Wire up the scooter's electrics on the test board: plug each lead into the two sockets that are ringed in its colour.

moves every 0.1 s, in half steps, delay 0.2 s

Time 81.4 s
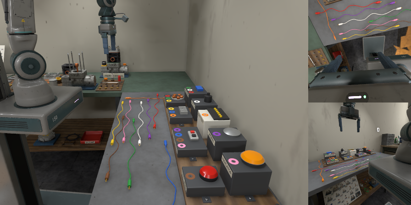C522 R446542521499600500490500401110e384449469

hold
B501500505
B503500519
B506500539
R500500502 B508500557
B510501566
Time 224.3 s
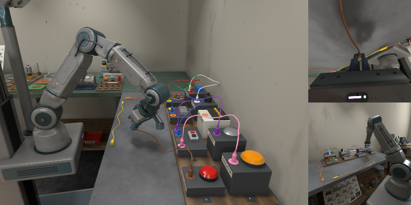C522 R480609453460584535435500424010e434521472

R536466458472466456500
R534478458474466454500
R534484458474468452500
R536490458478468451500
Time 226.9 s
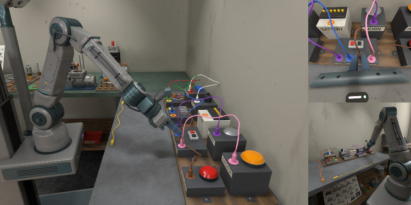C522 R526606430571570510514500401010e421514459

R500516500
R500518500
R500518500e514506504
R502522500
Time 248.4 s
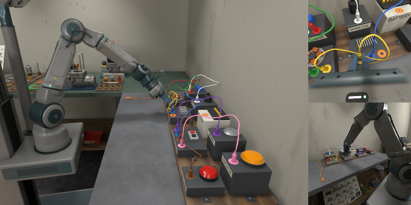C522 R524607506570570488483499401011e410516501

hold
R498502500
hold
R500506500
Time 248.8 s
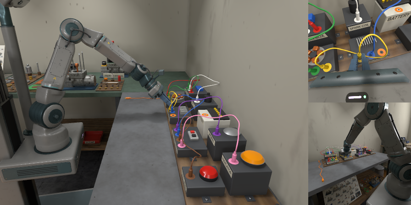C522 R523607506570570488483500401011e410516501

R500512500
R500516500
R500518500
R500522500
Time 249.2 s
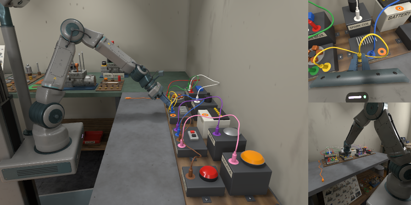C522 R523609507571570488483500401011e410517503

R500524500
R500528500
R500526500
R500526500
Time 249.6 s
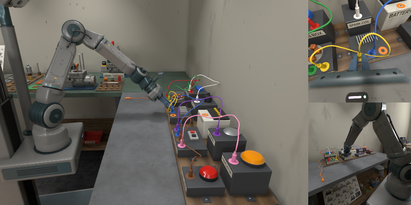C522 R523611507571569488483500401011e410518507

R500524500
R500512500
R500500500
R500496500
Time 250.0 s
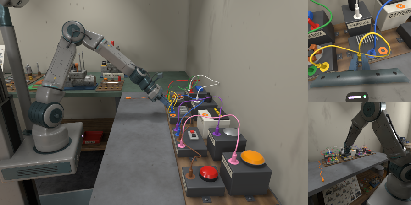C522 R523611507572569488483500401011e409519507

hold
R498496500
hold
hold
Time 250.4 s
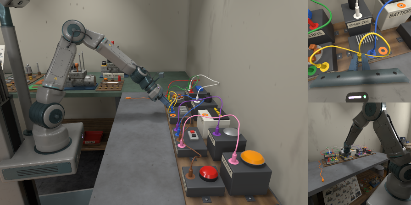C522 R523611507570570488483500401011e410517504

R498496500500500500510
hold
hold
hold
R494494501
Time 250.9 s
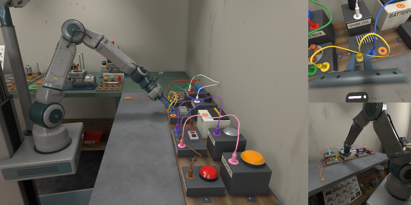C522 R522610507570570488483500401021e410517504

R481482504
R465468505501494504500
R448460509503482510500
R445460507502470516500
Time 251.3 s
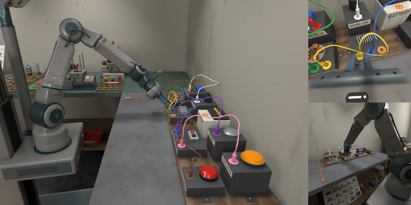C522 R519607508570571489485499401021e407514500

R451468507499460520500
R456478508497456524500
R460480511496454526500
R459480517495450525508
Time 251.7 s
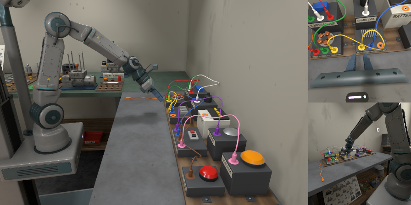C522 R509600509560580505509499400021e402508480

R462480525493446525500
R467478534491442525500
R472478545487440524500
R477480551485438524500
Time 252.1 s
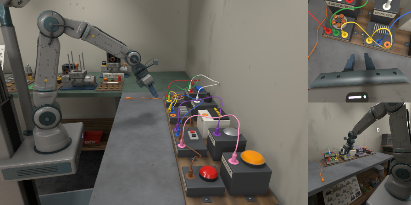C522 R501596514541589519544499410029e401507475

R482480560483438522500
R487480567481440520500
R490480571480440515500
R492480574478440513500
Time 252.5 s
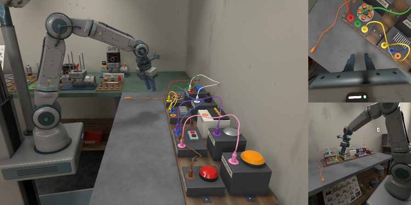C522 R497591525517596521578500437029e409510479

R492480576476440511500
R494480576477440509500
R494480576475440505500
R496482572475440503500
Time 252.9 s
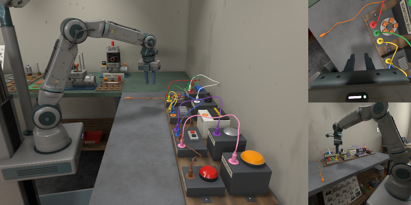C522 R495587541502600509597500476029e420516488

R500486571474440500500
R509492570474442498500
R521500565475442495500
R534512559475442491500
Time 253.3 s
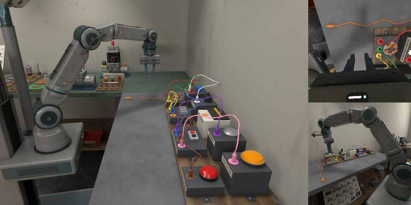C522 R496584555501600492598500518029e429525501

R554522548473442488500
R575530543472442484500
R592532537472444480500
R604530534473446476500
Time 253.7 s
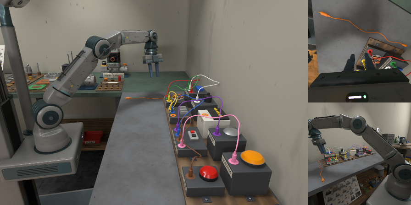C522 R506588566515596477583500556029e436539515

R611526531474446472500
R617524530476446468500
R617520528481448465500
R615520528485448466500
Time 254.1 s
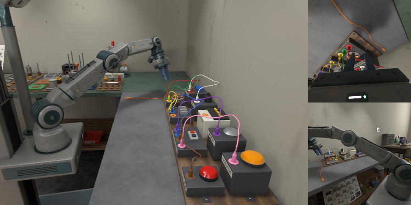C522 R527594573542586471556501583029e442557527

R606522525486450466500
R592526521490452466500
R573528516494454469500
R553532513498454471500
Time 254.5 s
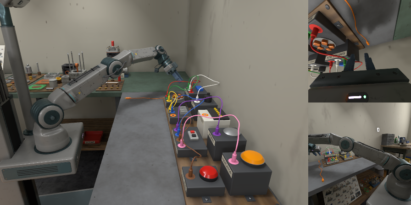C522 R548599578568571482524501597029e445561526

R533530507499462478500
R516526502502470484500
R506516499503482490500
R502508498
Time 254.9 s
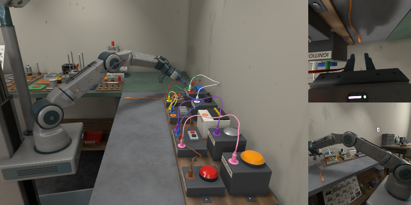C522 R556605580581559501498501600029e443553522

hold
hold
hold
hold
